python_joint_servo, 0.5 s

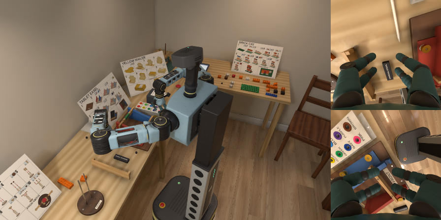R joints 82 50 -94 130 79 -86 -83, 349 -135 141, 0 0 -100, -96 29 0, 20, tips 19 -18 109, 19 18 109, -19 18 109, -19 -18 109. L joints 91 58 -106 104 86 -74 134, 465 265 111, 0 0 -100, -4 -100 0, 41, tips 19 29 131, 19 -29 131, -19 -29 131, -19 29 131. Torso joints 714. Base. Camera -407 903 1212, 43 -64 -64, -82 -57 1
right.servo_j([1.422, 0.878, -1.634, 2.261, 1.379, -1.494, -1.453])
right.gripper.move(0.020)
right.move_thumb(0.019, -0.018, 0.109)
right.move_index(0.019, 0.018, 0.109)
right.move_middle(-0.019, 0.018, 0.109)
right.move_ring(-0.019, -0.018, 0.109)
left.servo_j([1.580, 1.018, -1.856, 1.807, 1.509, -1.294, 2.330])
left.gripper.move(0.041)
left.move_thumb(0.019, 0.029, 0.131)
left.move_index(0.019, -0.029, 0.131)
left.move_middle(-0.019, -0.029, 0.131)
left.move_ring(-0.019, 0.029, 0.131)
torso.move(0.714)
base.move(0.000, 0.000, 0.000)

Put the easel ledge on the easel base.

right.servo_j([1.422, 0.874, -1.634, 2.258, 1.379, -1.495, -1.450])
right.move_thumb(0.019, -0.018, 0.110)
left.servo_j([1.580, 1.018, -1.856, 1.805, 1.510, -1.293, 2.328])
base.move(0.007, -0.006, 0.113)
